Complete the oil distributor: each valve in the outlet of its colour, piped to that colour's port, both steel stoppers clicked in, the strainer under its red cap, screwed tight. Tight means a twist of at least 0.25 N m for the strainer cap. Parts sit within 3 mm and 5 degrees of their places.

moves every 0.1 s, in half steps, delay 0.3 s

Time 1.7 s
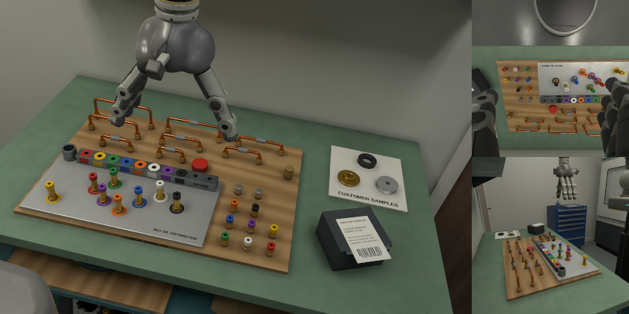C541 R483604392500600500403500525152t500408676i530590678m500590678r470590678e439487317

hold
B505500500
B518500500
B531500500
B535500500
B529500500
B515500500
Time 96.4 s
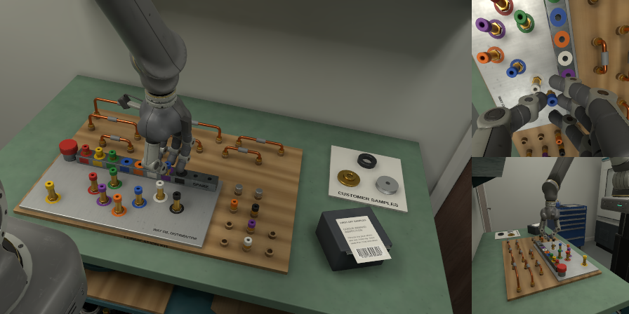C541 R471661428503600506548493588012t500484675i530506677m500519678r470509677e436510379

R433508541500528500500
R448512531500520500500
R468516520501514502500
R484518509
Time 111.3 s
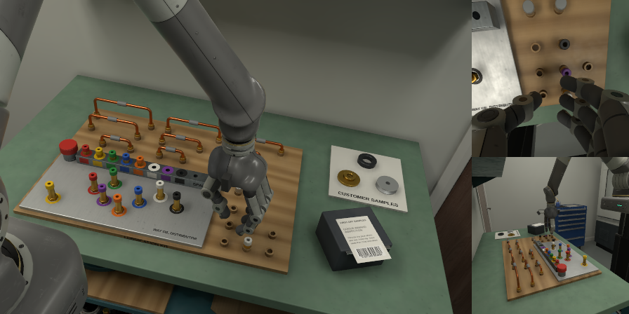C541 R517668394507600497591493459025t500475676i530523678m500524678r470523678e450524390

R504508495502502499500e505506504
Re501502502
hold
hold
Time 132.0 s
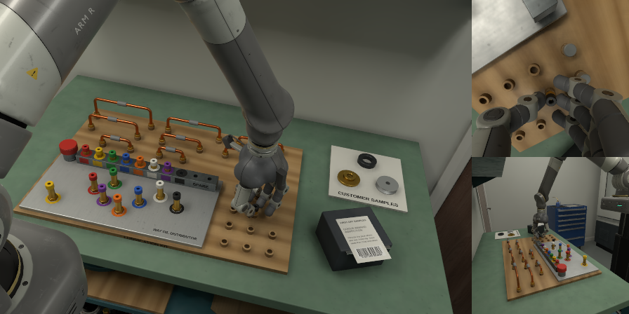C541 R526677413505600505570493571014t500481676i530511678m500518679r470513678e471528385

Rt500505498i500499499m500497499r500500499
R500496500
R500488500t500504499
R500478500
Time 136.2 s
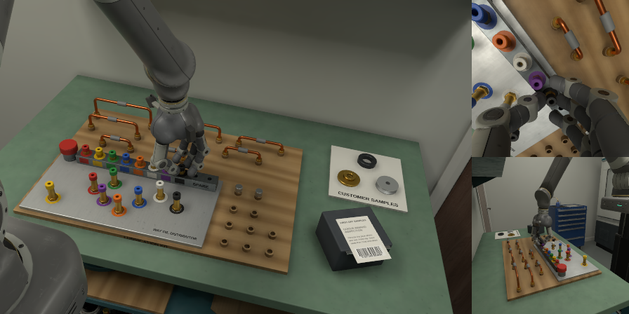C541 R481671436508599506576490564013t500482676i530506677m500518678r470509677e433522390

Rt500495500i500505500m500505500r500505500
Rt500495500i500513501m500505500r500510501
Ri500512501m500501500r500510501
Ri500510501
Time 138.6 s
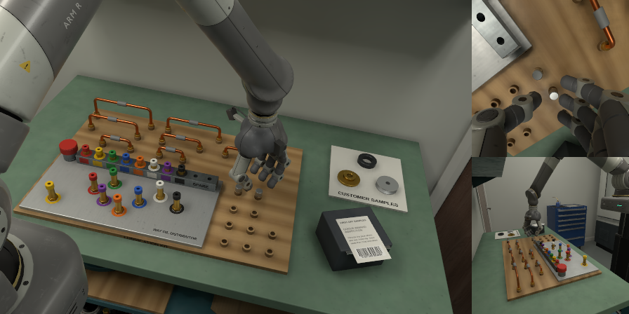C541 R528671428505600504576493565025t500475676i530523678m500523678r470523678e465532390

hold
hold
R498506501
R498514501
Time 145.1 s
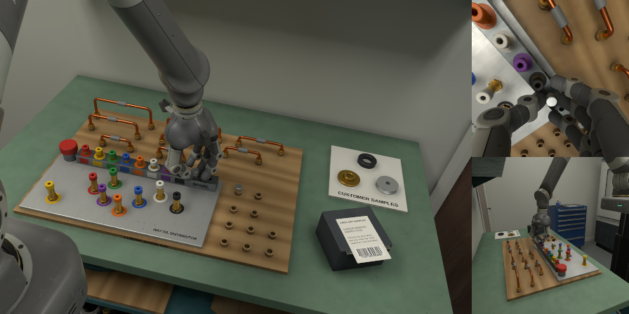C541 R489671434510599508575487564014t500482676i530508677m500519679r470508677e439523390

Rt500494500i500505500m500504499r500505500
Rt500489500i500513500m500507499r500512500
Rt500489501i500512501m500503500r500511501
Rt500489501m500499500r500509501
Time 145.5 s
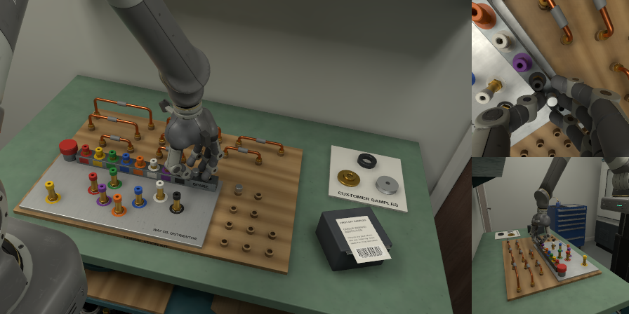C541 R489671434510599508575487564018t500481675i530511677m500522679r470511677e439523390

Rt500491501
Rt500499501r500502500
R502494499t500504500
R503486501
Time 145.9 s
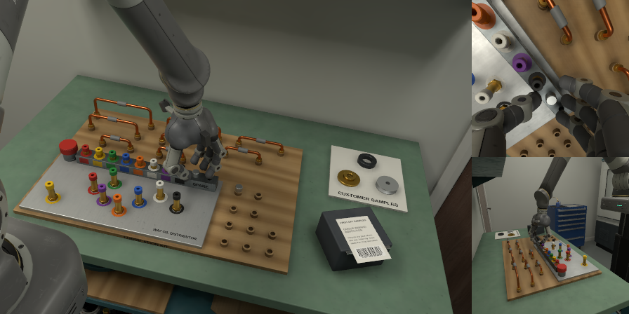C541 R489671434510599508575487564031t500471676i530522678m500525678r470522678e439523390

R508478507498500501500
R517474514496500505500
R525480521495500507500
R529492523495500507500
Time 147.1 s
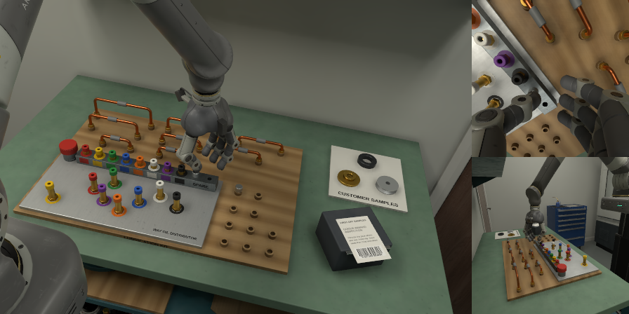C541 R496668439504600503576495565026t500474675i530523678m500523678r470523678e443526392

R502530504
R502532504t500499502
Rt500499503
hold
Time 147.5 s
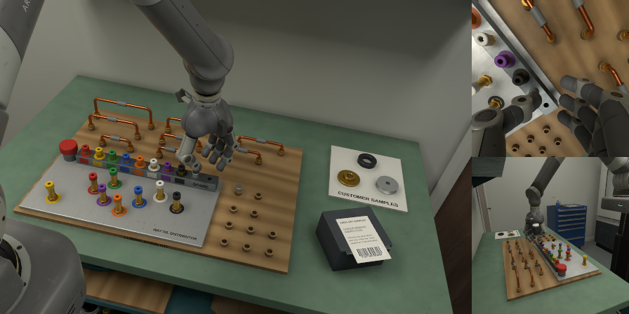C541 R495668439503600503576496565025t500475674i530523678m500523678r470523678e443527393

Rt500498504
hold
R504530503t500497504
R504522503
R502512504t500496504
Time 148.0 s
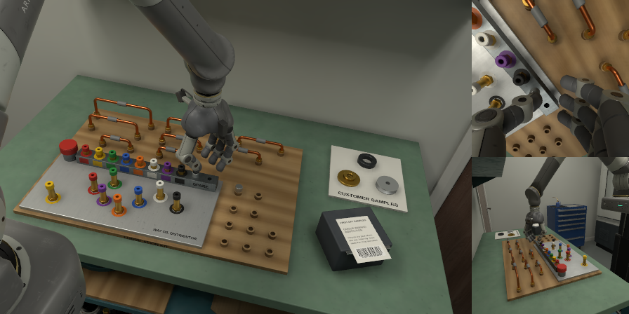C541 R495668439502600502576497565024t500476674i530523678m500523678r470523678e443528393

R501500502
R501488502
R500482500t500498501
R499480498t500501499
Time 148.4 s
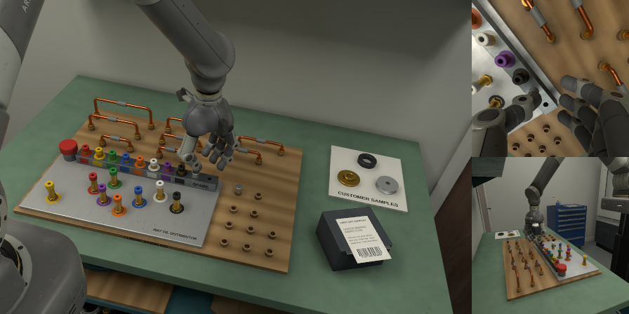C541 R496668439502600502576497565026t500474677i530523678m500523678r470523678e443528393

R499488498t500502497
hold
hold
hold
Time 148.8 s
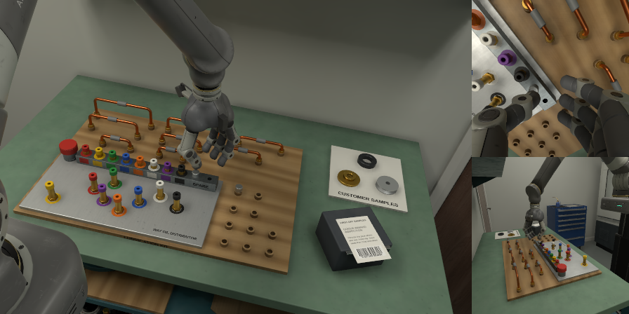C541 R496664439504600503576495565028t500473678i530523678m500523678r470523678e441525391

hold
R504500500
R513496495
R525494491
R541502484
R555516479502500499500
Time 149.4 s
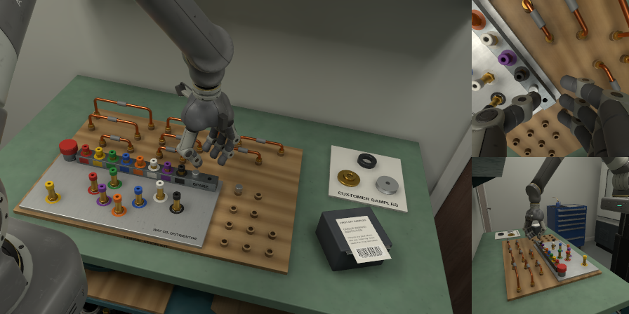C541 R496664439504600503576495565026t500474676i530523678m500523678r470523678e441524391

R560524476
R561528474501500497500
R552528478
R536524487
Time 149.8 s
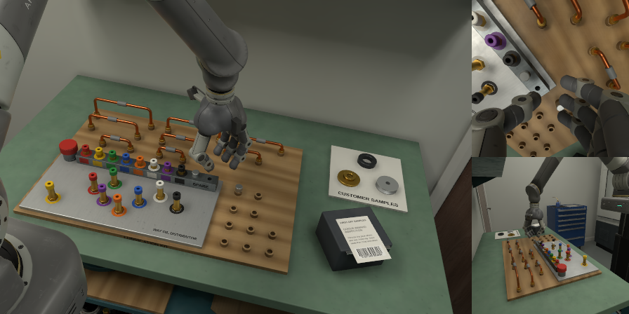C541 R504665436504600504576494565026t500474676i530523678m500523678r470523678e447525391

R519520492
R507516496
R504508498
hold
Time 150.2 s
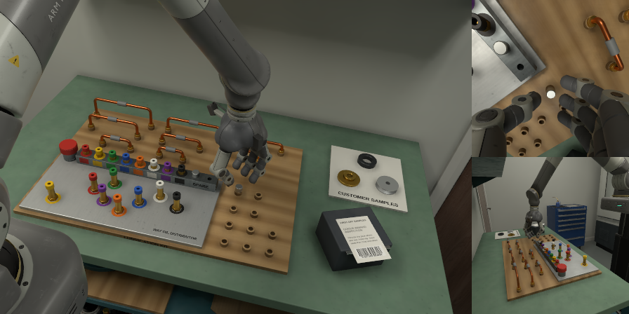C541 R516671431505600504576493565026t500474676i530523678m500523678r470523678e457530392

hold
hold
R497508499
R499514498
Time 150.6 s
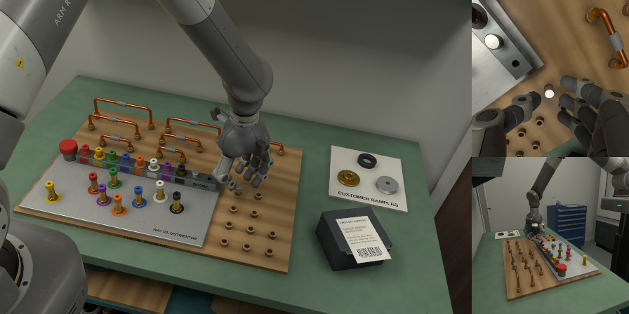C541 R517673431505600504576493565026t500474676i530523678m500523678r470523678e458531392

R499520498
R500522500
R498518501
R500514500
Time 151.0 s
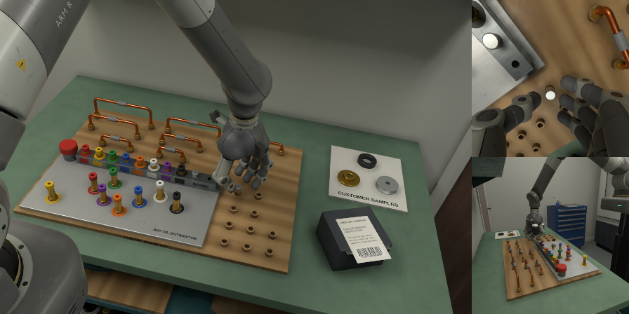C541 R517676430506600504576493565026t500474676i530523678m500523678r470523678e458532393

R500508500
hold
hold
Rt500504500i500495500m500496500r500497500
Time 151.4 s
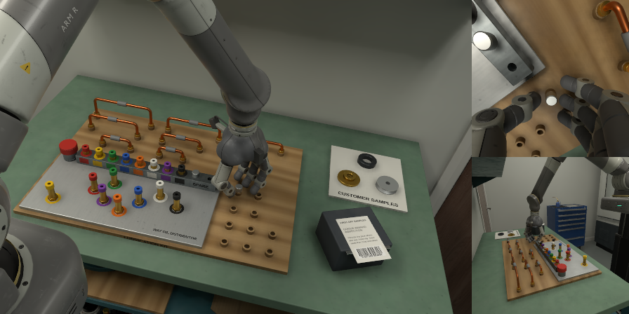C541 R517679430505600504576493565026t500474676i530523678m500523678r470523678e459534393

Rt500505500m500495500r500496500
Ri500494500m500495500r500496500
Rt500505500i500494500m500495500r500496500
Rt500505500i500494500m500495500r500496500
Rt500505500i500494500m500500499r500496500
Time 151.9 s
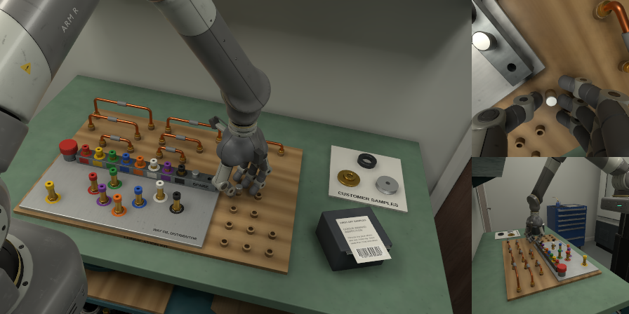C541 R517679431506600504576493565019t500478676i530519678m500520678r470520678e459534393

Rt500499500i500494500r500496501
Rt500499500i500494500r500496501
Ri500495500m500499500r500495500
Rm500500501r500494500
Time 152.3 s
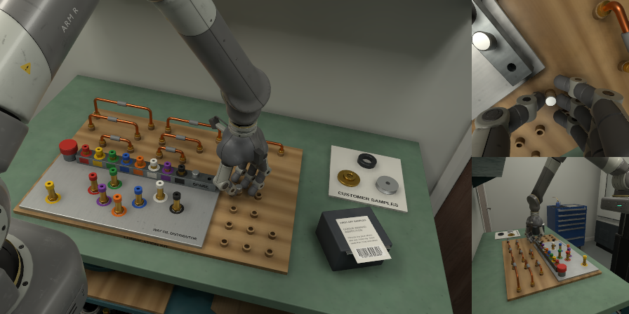C541 R517679431506600504576493565016t500481676i530512678m500520678r470516678e459534393

Rm500501500r500494499
Rt500504499i500498499m500499499r500499499
R500498500t500506498i500497499m500497499r500499499
R500492500
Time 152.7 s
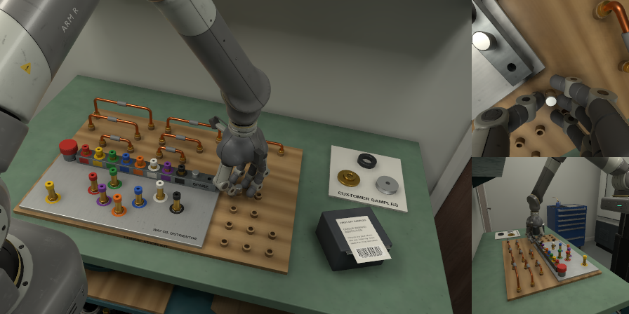C541 R517679431506600504576493565017t500480676i530507678m500520678r470510678e459534393

R500482500t500504499
R500472500m500496499
R497464499
R482464501
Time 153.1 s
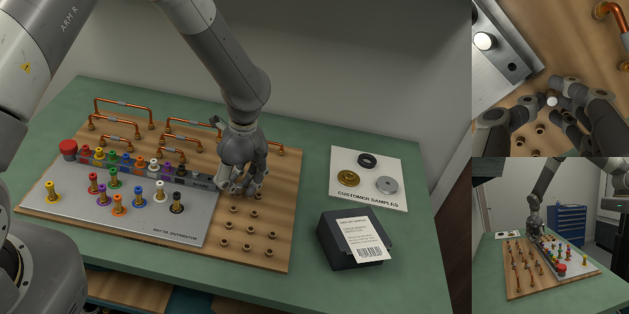C541 R517677431506600504576493565015t500483675i530505677m500520678r470509677e459533393

R465468503
R448468505e453472494
R438472507e446472493
R440486508e457482496
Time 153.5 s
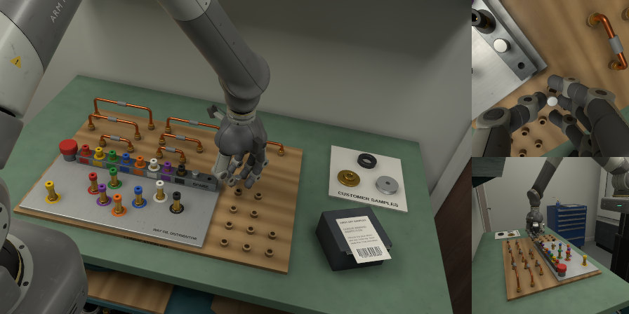C541 R513669431506600505576493565014t500483676i530504677m500520678r470509677e454527390

R453502505e470494500
R470512503e484502504
R485514501e496506505
R496510500e500506504
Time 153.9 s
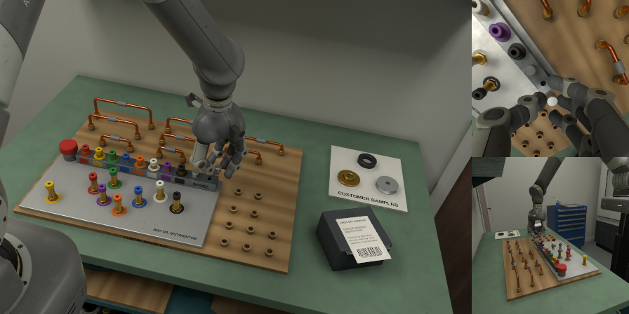C541 R501666432506600504576493565014t500483676i530504677m500520678r470509677e446523389

Re501502502
hold
hold
R499504498506500494500
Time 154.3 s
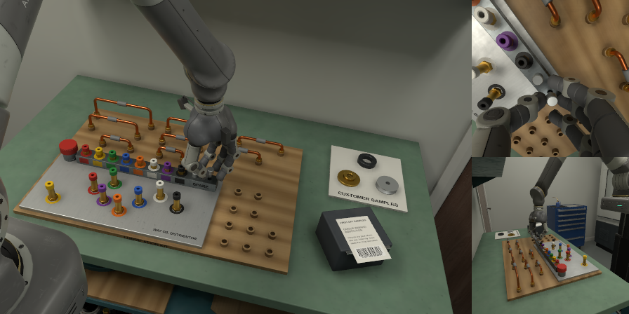C541 R498668432506600504576493565014t500483676i530504677m500520678r470509677e444524390

R497510495510500490500
R497510495
R499508498
R501508502
R500506500
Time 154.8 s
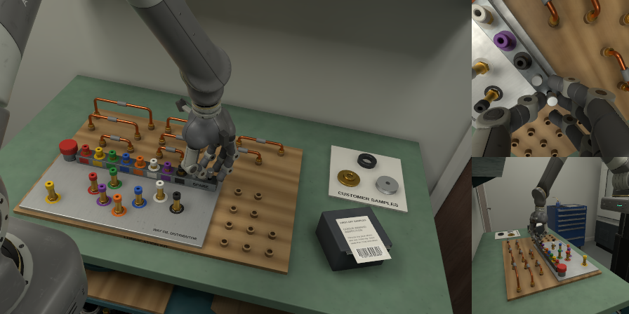C541 R498669432509599508575488564014t500483676i530504677m500520678r470509677e444522389

hold
hold
hold
R500502500m500495499
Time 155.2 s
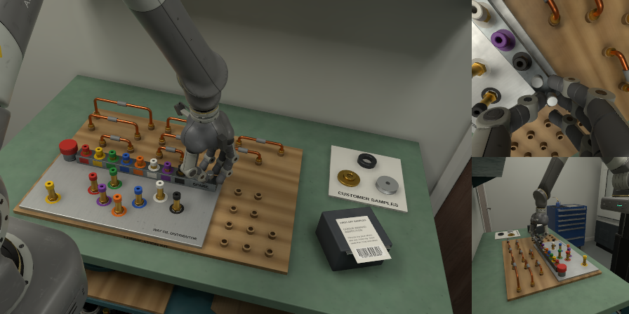C541 R498671432510599509575487564014t500483676i530504677m500520678r470509677e445523390

R500504500
hold
R500504500t500501500m500496499
Rm500499499
Rt500499500i500501500m500501500r500501500
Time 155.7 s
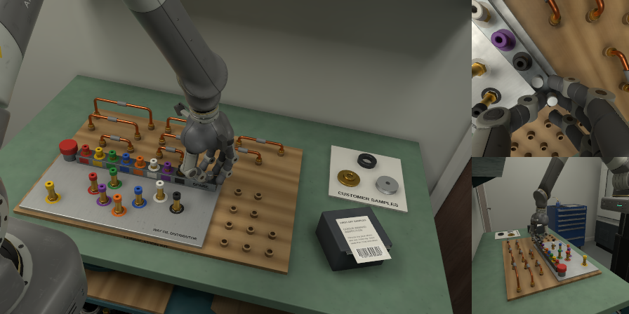C541 R498671432510599509575487564014t500483676i530504677m500520679r470509677e445523390

Rt500497500i500503500m500502500r500503500
Rt500496500i500504500m500503500r500504500
Rt500494500i500505500m500504499r500505500
Rt500489501i500516501m500507500r500512501
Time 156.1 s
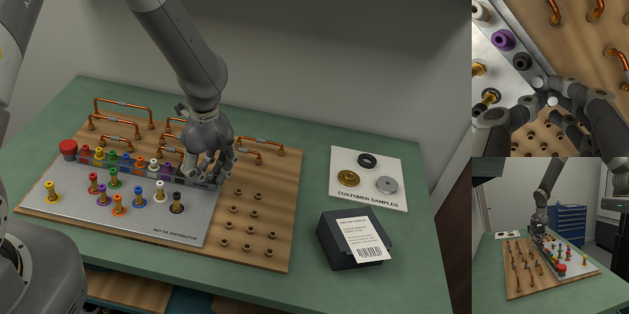C541 R498671432510599509575487564015t500483675i530504677m500521679r470509677e445523390

Rt500487502i500515501m500503500
Rt500487502m500499500
Rt500488502i500506500m500496500r500504500
Rt500496501
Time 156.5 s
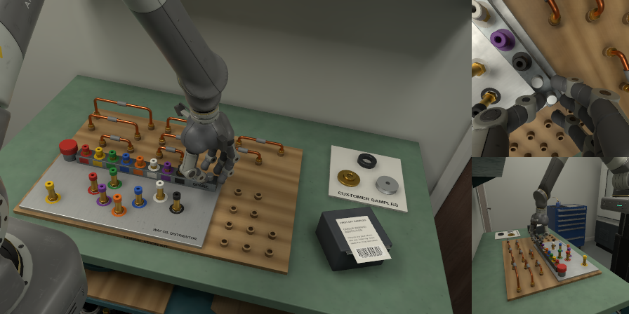C541 R498671432510599509575487564022t500480674i530511677m500525678r470515678e445523390

R500492500t500504500
R501484502
R508478507498500501500
R517478514496500505500t500503500
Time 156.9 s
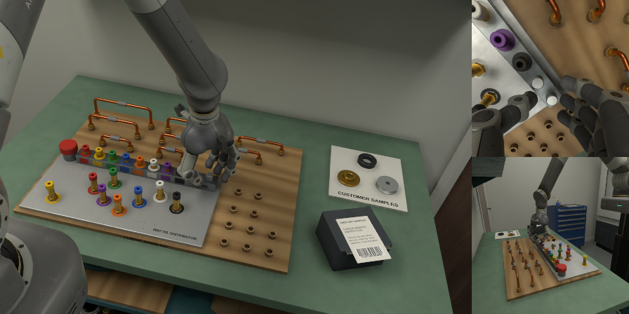C541 R498672432510599509575487564033t500468676i530523678m500524678r470523678e445523390

R525482521495500507500
R528490521493500508500
R520500516494500506500
R511508512
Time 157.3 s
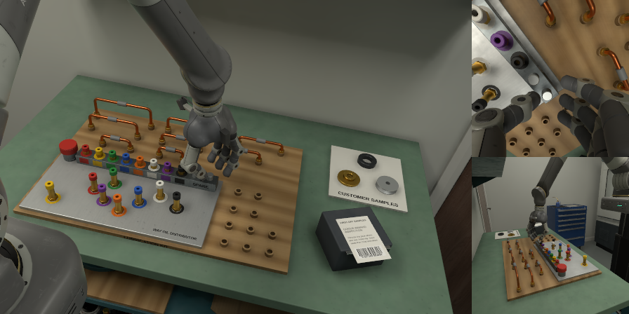C541 R500667434508599507576490565027t500473676i530523678m500523678r470523678e445524390

R505510504
R503510501
R502516499500500500500
R502522499
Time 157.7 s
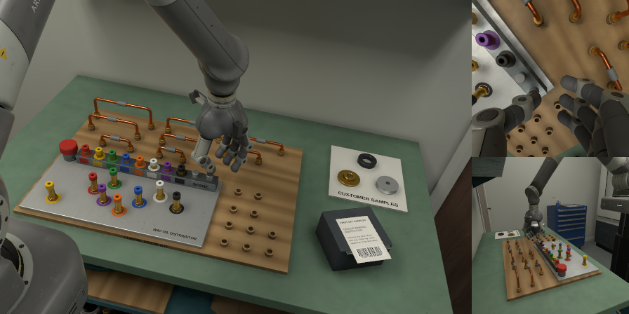C541 R504667437504600503576494565026t500474676i530523678m500523678r470523678e448527392

R502526499
R502530499t500498501
R503532501
R504532503t500497502
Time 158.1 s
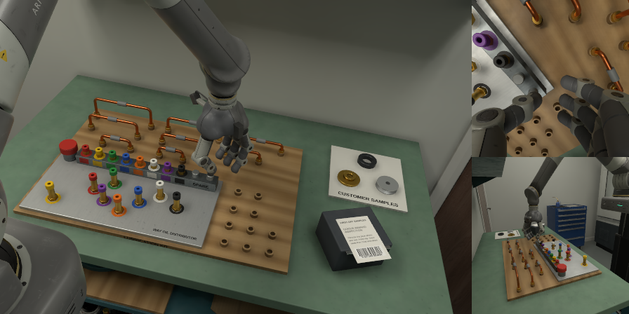C541 R504668437503600503576495565024t500476675i530523678m500523678r470523678e448528393

hold
R503530501503500496500t500497503
Rt500496504
hold
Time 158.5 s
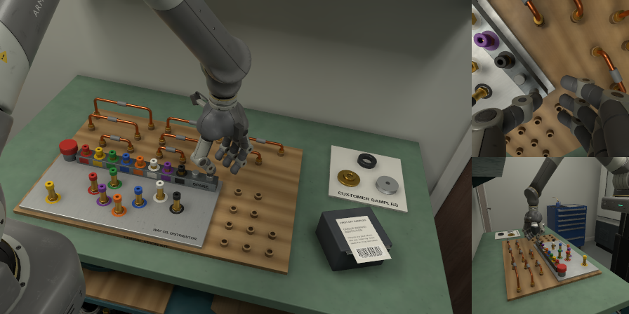C541 R504669437502600502576497565024t500476674i530523678m500523678r470523678e449529393

hold
R503522501t500495504
R503512501t500495504
R503500501t500495504
R502488499
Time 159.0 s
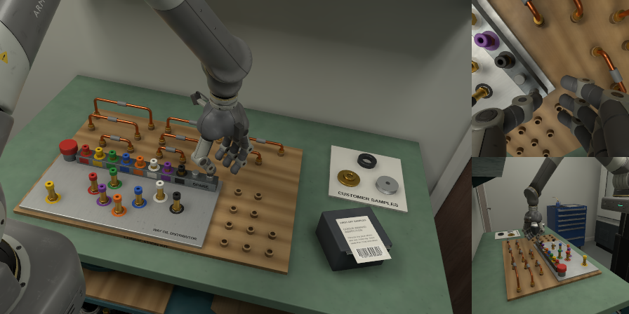C541 R504668437502600502576497565025t500476675i530523678m500523678r470523678e449529393

R499480498t500496502
R500480500t500501499
R500488500t500503498
hold
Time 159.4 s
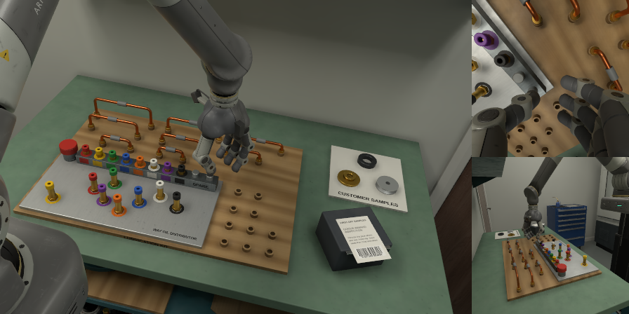C541 R504666437504600503576495565029t500471679i530523678m500523678r470523678e448526392

Rt500502498
hold
Rt500503499m500499500
R496496502500498500500t500505498i500498499m500498499r500498499
R491492505500496500500t500502500i500498500m500498500r500498500
R480490513500488500500t500502500r500498500
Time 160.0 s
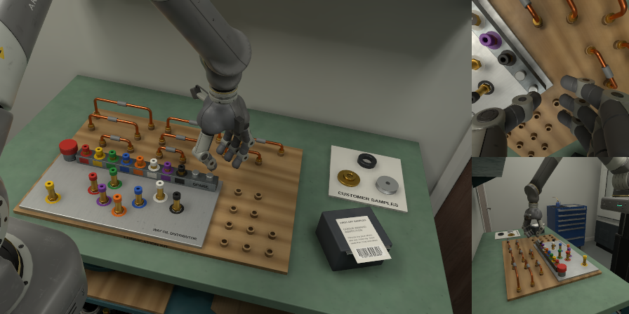C541 R504664437504600503576495565026t500474676i530523678m500523678r470523678e447525391

R466492521500480500500t500502500i500499500m500498500r500498500e479496500
R453498530500472500500t500501500m500499500r500499500
R440506537500464500500t500499500
R433510544500458500500
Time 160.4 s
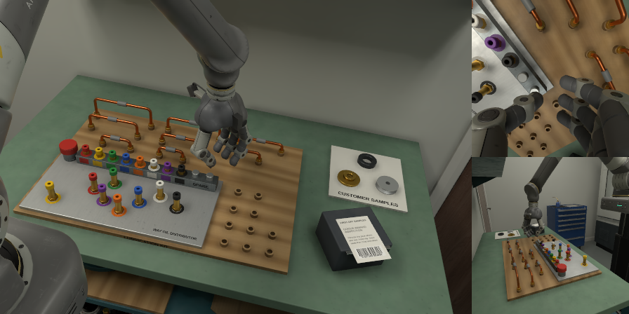C541 R502663439504600504573495568021t500477675i530522678m500522678r470522678e446524390

R426512545500454500500
R428512544500456500500
R437512539500462500500
R452514529500470500500
